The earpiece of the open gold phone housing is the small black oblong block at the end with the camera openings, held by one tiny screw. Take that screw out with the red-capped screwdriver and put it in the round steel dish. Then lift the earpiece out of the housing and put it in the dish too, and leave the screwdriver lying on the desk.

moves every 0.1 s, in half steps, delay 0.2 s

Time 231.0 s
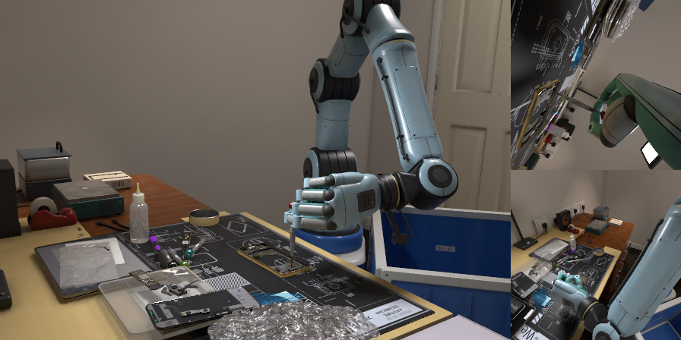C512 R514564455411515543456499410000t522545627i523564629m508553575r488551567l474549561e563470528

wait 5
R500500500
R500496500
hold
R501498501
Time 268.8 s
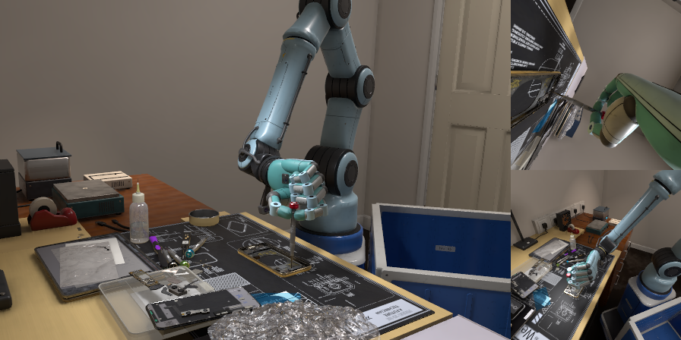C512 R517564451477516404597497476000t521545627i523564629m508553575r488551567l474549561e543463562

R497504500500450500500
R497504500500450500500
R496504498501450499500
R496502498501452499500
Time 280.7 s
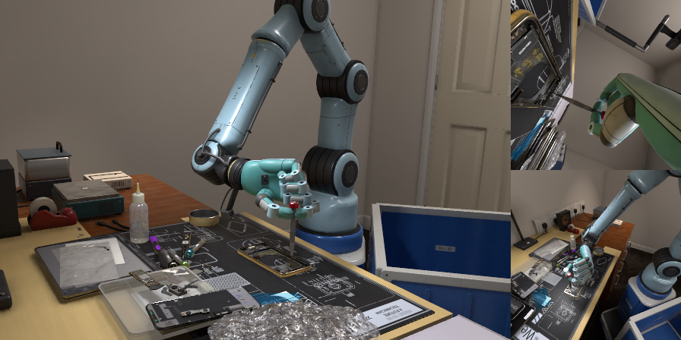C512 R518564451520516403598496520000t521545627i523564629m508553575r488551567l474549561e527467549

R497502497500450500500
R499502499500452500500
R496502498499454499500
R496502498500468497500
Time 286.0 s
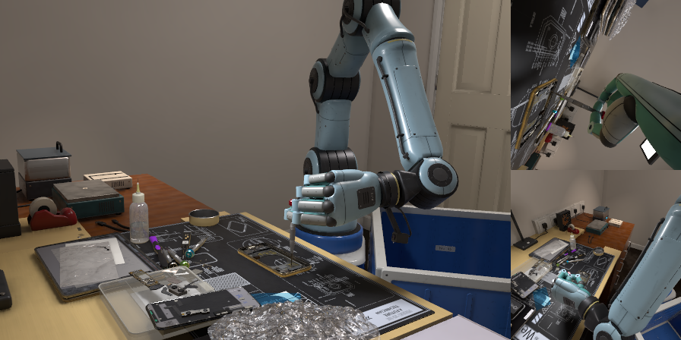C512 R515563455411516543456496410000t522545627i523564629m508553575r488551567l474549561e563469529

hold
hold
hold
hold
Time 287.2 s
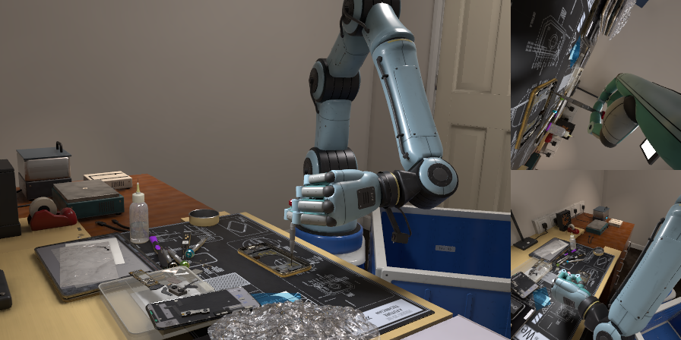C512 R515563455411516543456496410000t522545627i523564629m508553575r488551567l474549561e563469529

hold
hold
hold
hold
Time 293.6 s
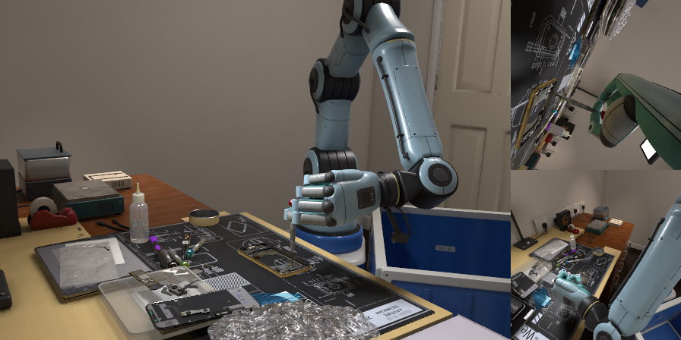C512 R515563455411516543456496410000t521545627i523564629m508553575r488551567l474549561e563469529

hold
hold
hold
hold
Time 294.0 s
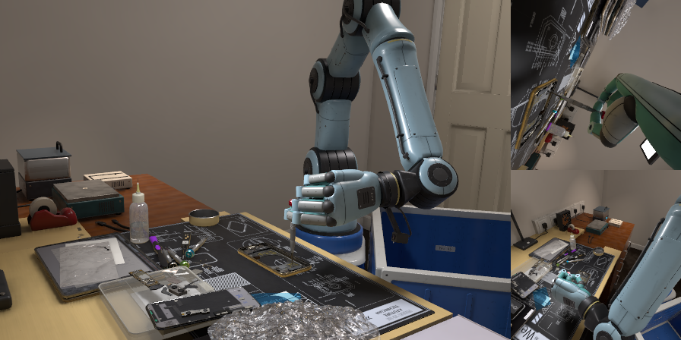C512 R515563455411516543456496410000t521545627i523564629m508553575r488551567l474549561e563469529

hold
hold
hold
hold
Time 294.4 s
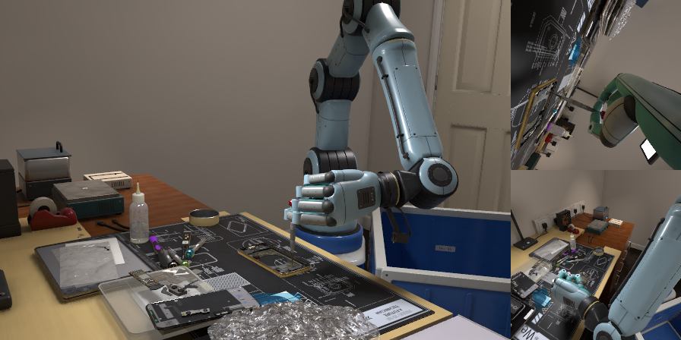C512 R515563455411516543456496410000t521545627i523564629m508553575r488551567l474549561e563469529

hold
hold
hold
hold
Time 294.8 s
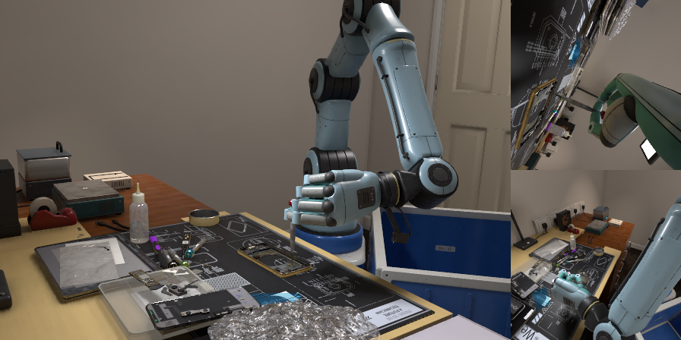C512 R515563455411516543456496410000t521545627i523564629m508553575r488551567l474549561e563469529

hold
hold
hold
hold
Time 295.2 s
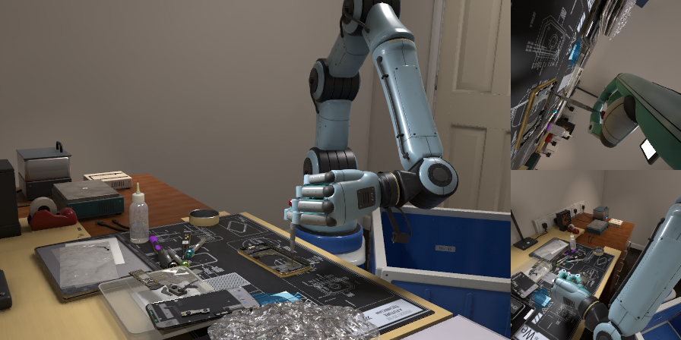C512 R515563455411516543456496410000t521545627i523564629m508553575r488551567l474549561e563469529

hold
hold
hold
hold
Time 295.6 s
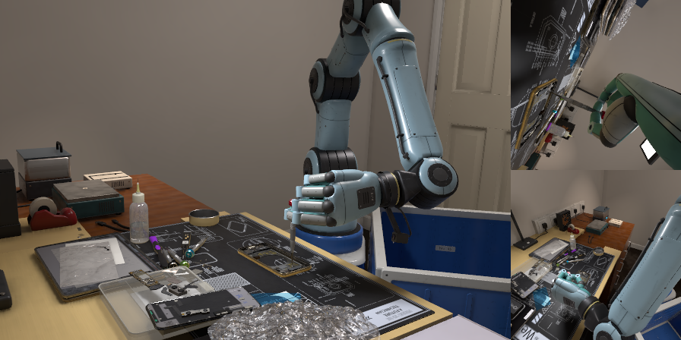C512 R515563455411516543456496410000t521545627i523564629m508553575r488551567l474549561e563469529

hold
hold
hold
hold
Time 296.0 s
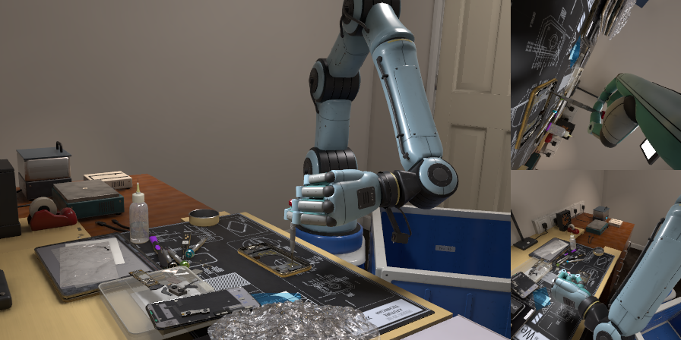C512 R515563455411516543456496410000t521545627i523564629m508553575r488551567l474549561e563469529

hold
hold
hold
hold
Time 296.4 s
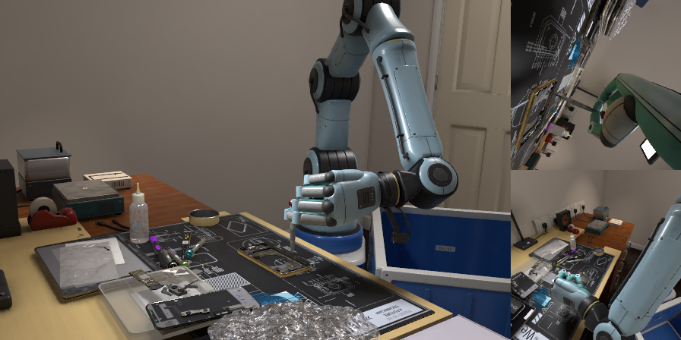C512 R515563455411516543456496410000t521545627i523564629m508553575r488551567l474549561e563469529

hold
hold
hold
hold
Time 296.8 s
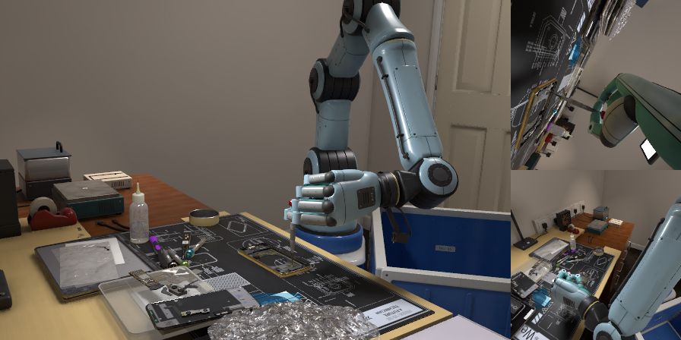C512 R515563455411516543456496410000t521545627i523564629m508553575r488551567l474549561e563469529

hold
hold
hold
hold
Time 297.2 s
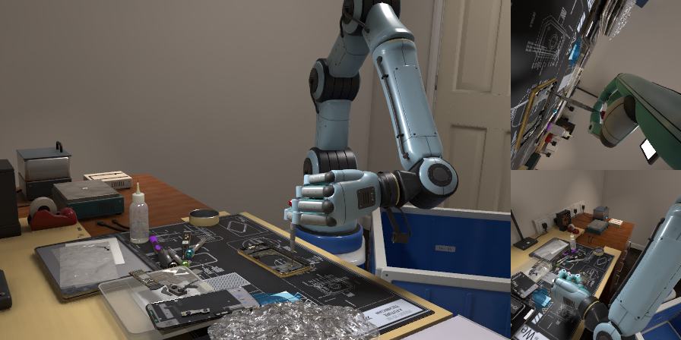C512 R515563455411516543456496410000t521545627i523564629m508553575r488551567l474549561e563469529

hold
hold
hold
hold
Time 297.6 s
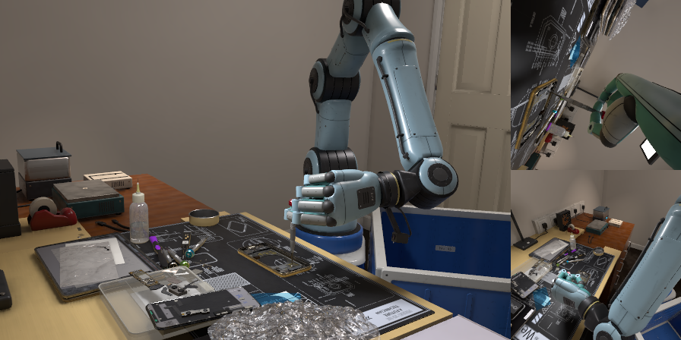C512 R515563455411516543456496410000t521545627i523564629m508553575r488551567l474549561e563469529

hold
hold
hold
hold
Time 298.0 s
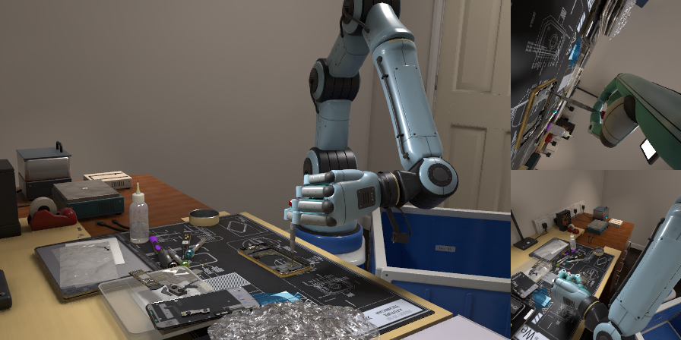C512 R515563455411516543456496410000t521545627i523564629m508553575r488551567l474549561e563469529

hold
hold
hold
hold
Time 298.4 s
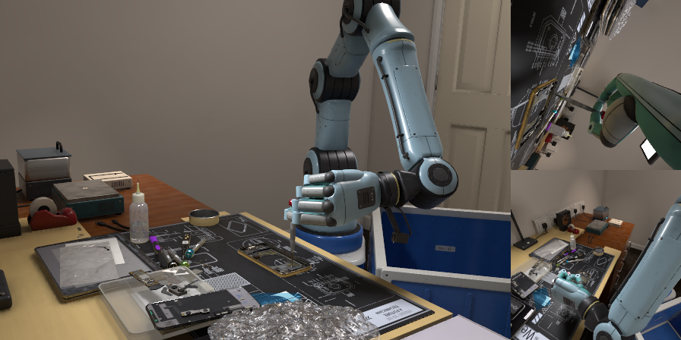C512 R515563455411516543456496410000t521545627i523564629m508553575r488551567l474549561e563469529

hold
hold
hold
hold
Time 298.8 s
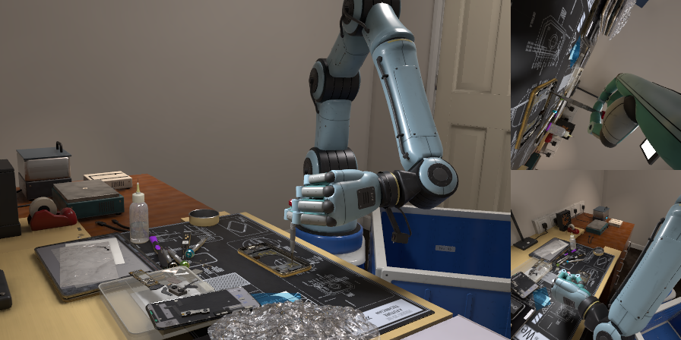C512 R515563455411516543456496410000t521545627i523564629m508553575r488551567l474549561e563469529

hold
hold
hold
hold
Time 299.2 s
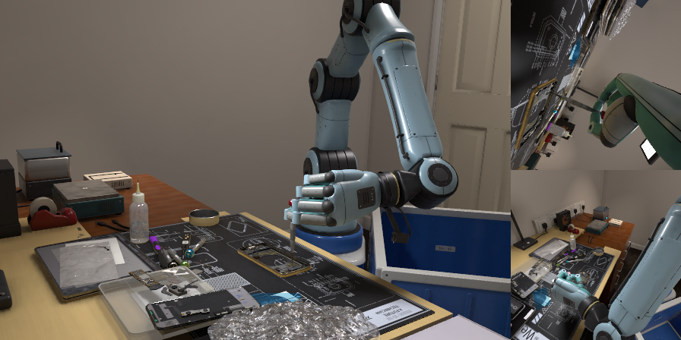C512 R515563455411516543456496410000t521545627i523564629m508553575r488551567l474549561e563469529

hold
hold
hold
hold
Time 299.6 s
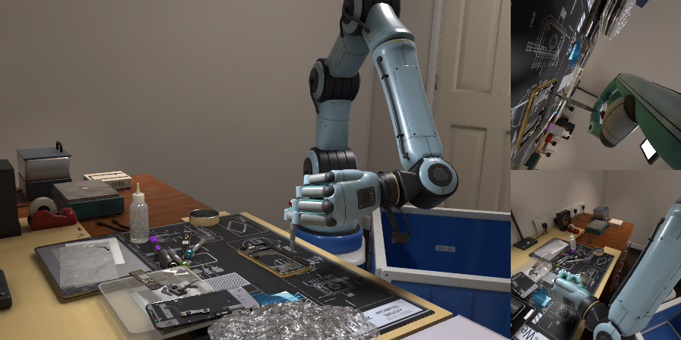C512 R515563455411516543456496410000t521545627i523564629m508553575r488551567l474549561e563469529

hold
hold
hold
hold
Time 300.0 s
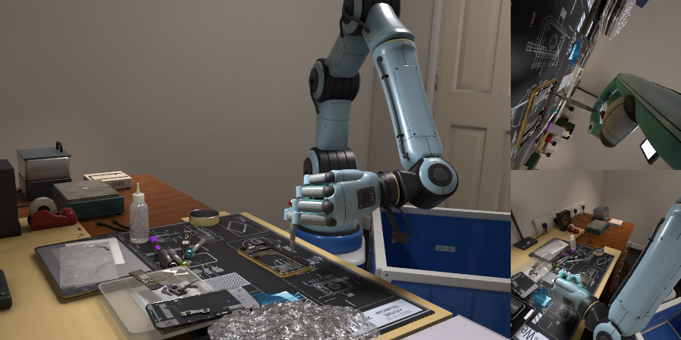C512 R515563455411516543456496410000t521545627i523564629m508553575r488551567l474549561e563469529

hold
hold
hold
hold
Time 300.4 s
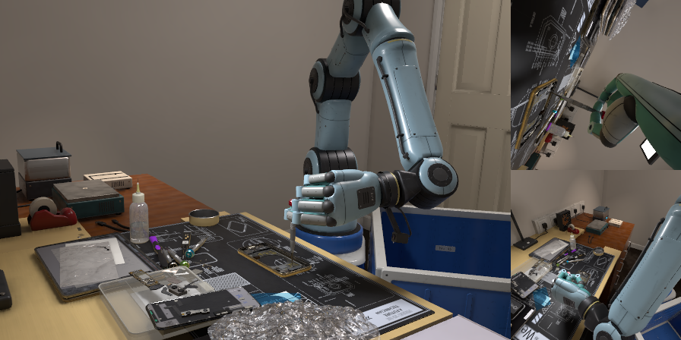C512 R515563455411516543456496410000t521545627i523564629m508553575r488551567l474549561e563469529

hold
hold
hold
hold
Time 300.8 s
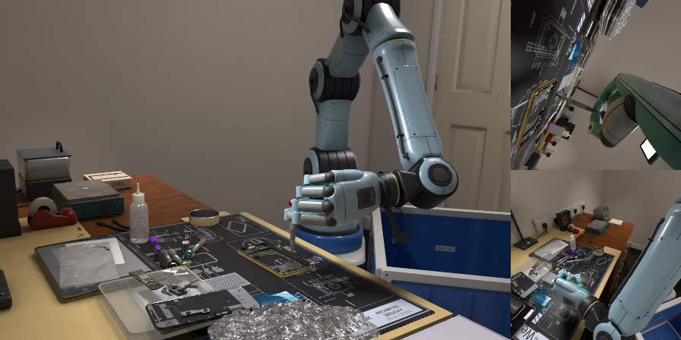C512 R515563455411516543456496410000t521545627i523564629m508553575r488551567l474549561e563469529

R500498500
R493490507497500497500
R485480516495502494500
R470472536489504488500
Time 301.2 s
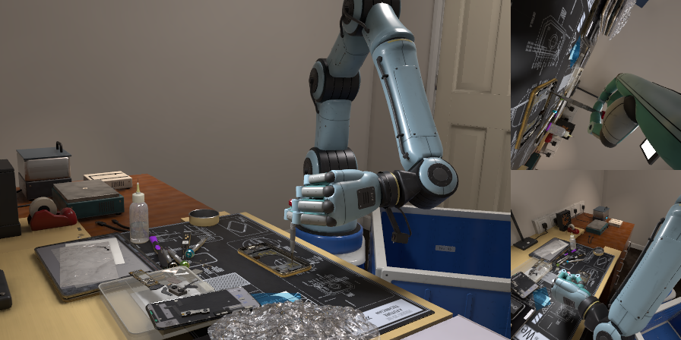C512 R515563455411516543456496410000t521545627i523564629m508553575r488551567l474549561e563469529

R456470552486504483500
R442472570484506480500
R433476578482506475500
R430482584482508475500
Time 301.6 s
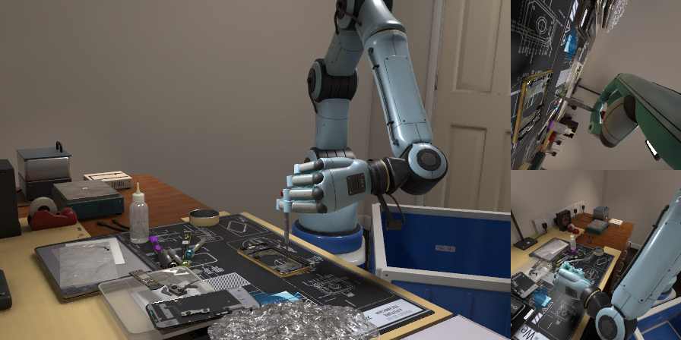C512 R510559460413523544454494411000t521545627i523564629m508553575r488551567l474549561e560465537

R429486588481508474500
R429492591480508475500
R429496591480506475500
R430498589481506477500
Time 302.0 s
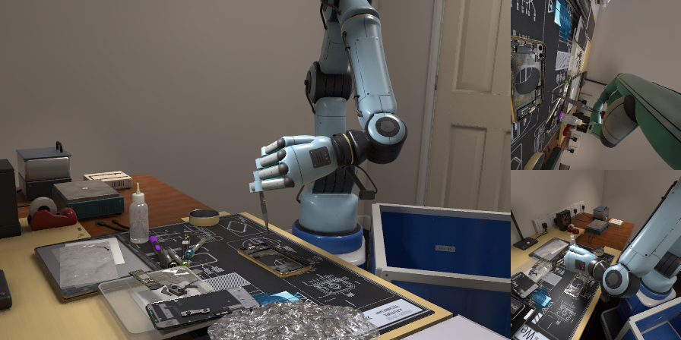C512 R498557475419540544449492414000t521545627i523564629m508553575r488551567l474549561e554459557

R432500588481506477500
R432506588480508475500e527506609
R432508591480508475500
R432510591480508475500
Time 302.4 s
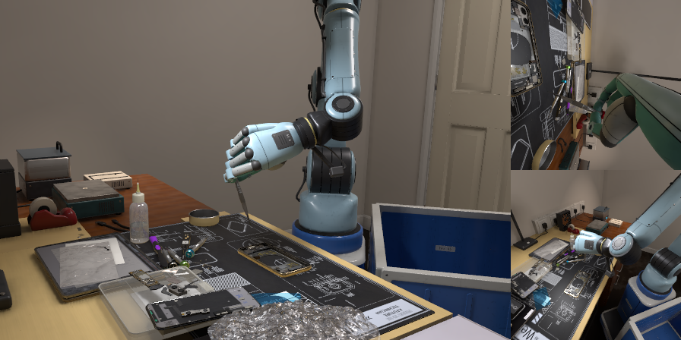C512 R486557490428557541445490417000t521545627i523564629m508553575r488551567l474549561e554457578

R433512590481506477500
R435516585481506477500
R436516584481506477500
R438520583482506475500
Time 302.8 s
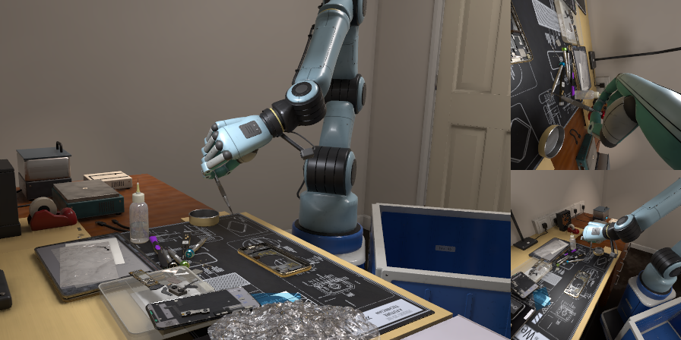C512 R475560506440571536439489421000t521545627i523564629m508553575r488551567l474549561e562458594

R439520584482508478500
R440524583482508478500
R440526583482508478500
R441530580484506480500
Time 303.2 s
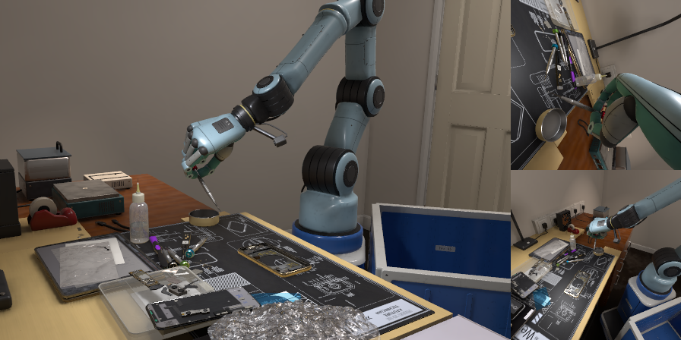C512 R464564520453583530435490425000t521545627i523564629m508553575r488551567l474549561e572458594

R442530579486506483500
R448528567492504488500
R458526555
R470520539
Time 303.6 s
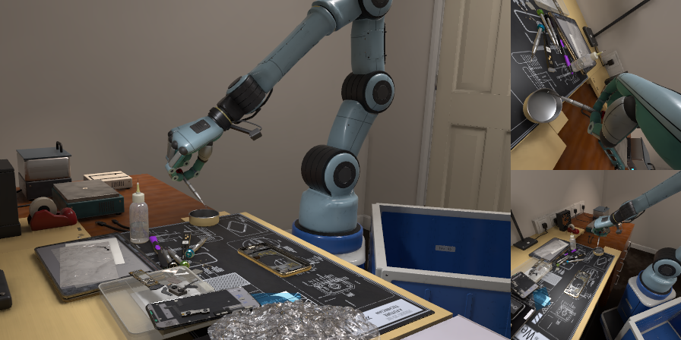C512 R454569534465591522431491428000t521545627i523564629m508553575r488551567l474549561e572454583

R481516523
R490510512
hold
hold
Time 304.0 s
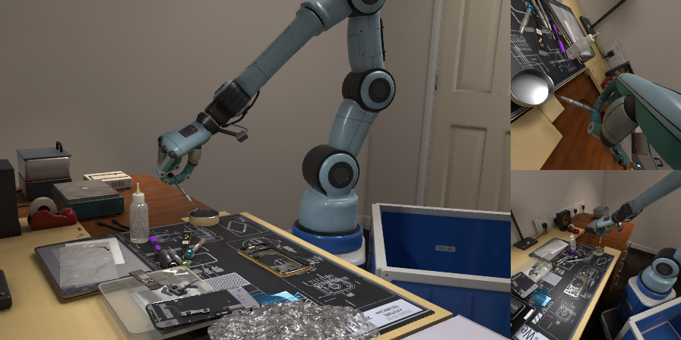C512 R448574542468593521430492429000t521545627i523564629m508553575r488551567l474549561e567454579

hold
hold
hold
hold
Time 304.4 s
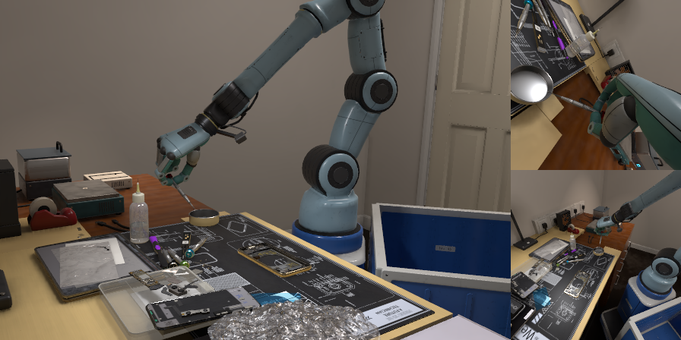C512 R448574543468592521430492429000t521545627i523564629m508553575r488551567l474549561e567455578

hold
hold
hold
hold
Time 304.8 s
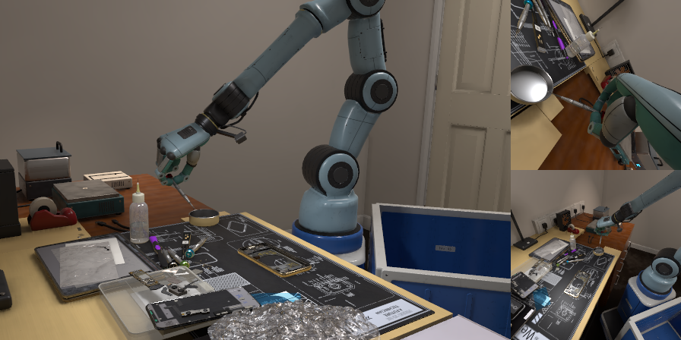C512 R448574543468592521430492429000t521545627i523564629m508553575r488551567l474549561e567455578

hold
hold
hold
hold
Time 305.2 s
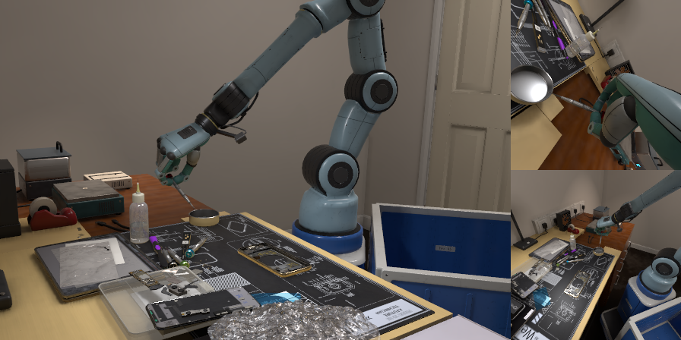C512 R448574543468592521430492429000t521545627i523564629m508553575r488551567l474549561e567455578

hold
hold
hold
hold
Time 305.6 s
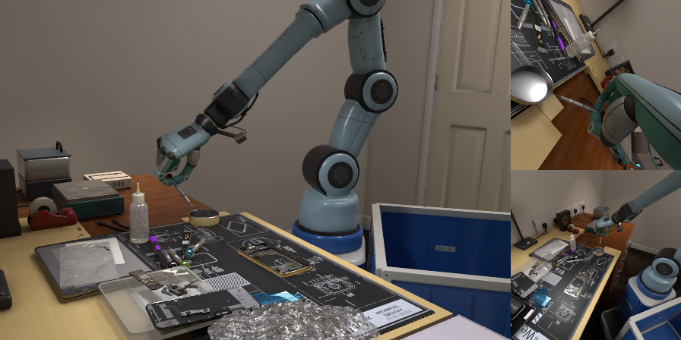C512 R448574543468592521430492429000t521545627i523564629m508553575r488551567l474549561e567455578

hold
hold
hold
hold
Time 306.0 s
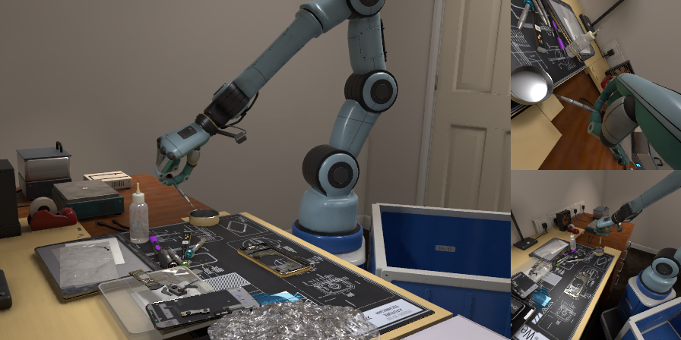C512 R448574543468592521430492429000t521545627i523564629m508553575r488551567l474549561e567455578

hold
hold
hold
hold
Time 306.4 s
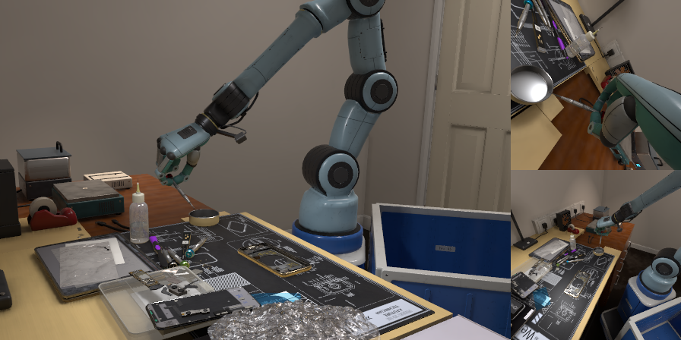C512 R448574543468592521430492429000t521545627i523564629m508553575r488551567l474549561e567455578

hold
hold
hold
hold
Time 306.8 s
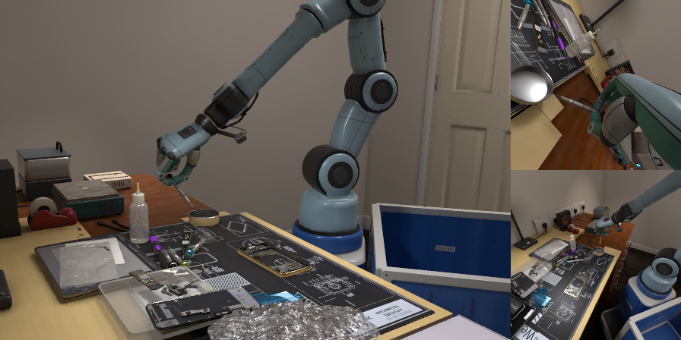C512 R448574543468592521430492429000t521545627i523564629m508553575r488551567l474549561e567455578

hold
hold
hold
hold
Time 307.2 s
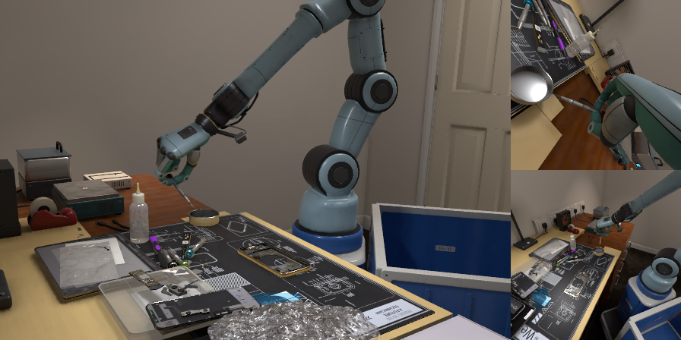C512 R448574543468592521430492429000t521545627i523564629m508553575r488551567l474549561e567455578

hold
hold
hold
hold
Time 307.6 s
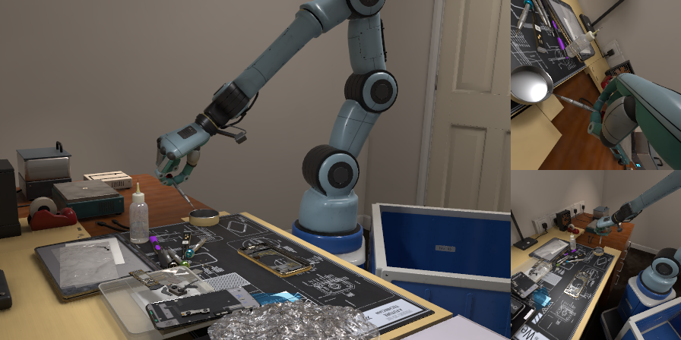C512 R448574543468592521430492429000t521545627i523564629m508553575r488551567l474549561e567455578

hold
hold
hold
R500502500
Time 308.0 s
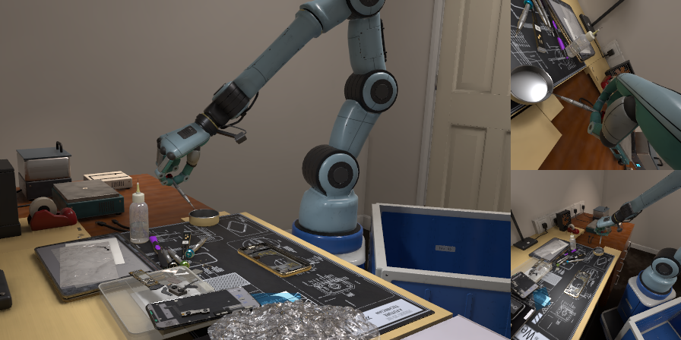C512 R448574543468592521430492429000t521545627i523564629m508553575r488551567l474549561e567455578

R501506499
R504510499
R504512499
R501512499
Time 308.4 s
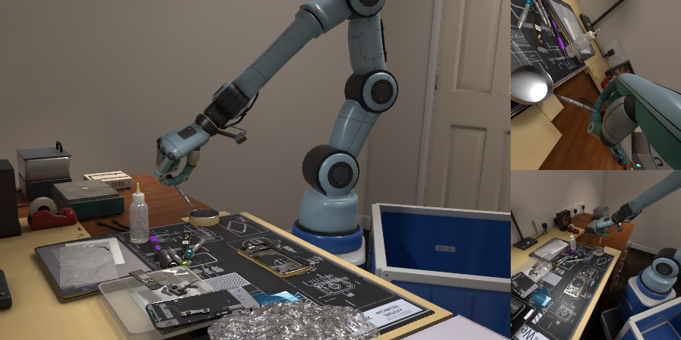C512 R448575543468592521430492429000t521545627i523564629m508553575r488551567l474549561e567455578

R500510500
R501508499
R500504500
R500502500
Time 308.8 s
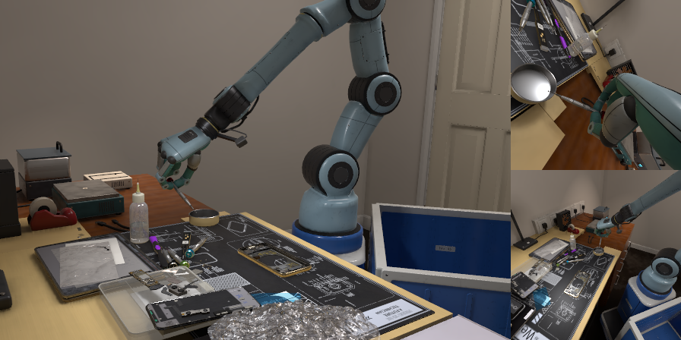C512 R448577542468592521430492429000t521545627i523564629m508553575r488551567l474549561e567457579

hold
hold
hold
hold
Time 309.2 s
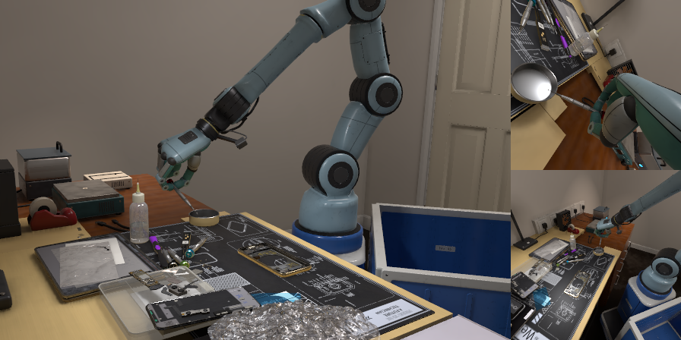C512 R448577542468592521430492429000t521545627i523564629m508553575r488551567l474549561e567458579

hold
R499498501
R496496504
R494496505
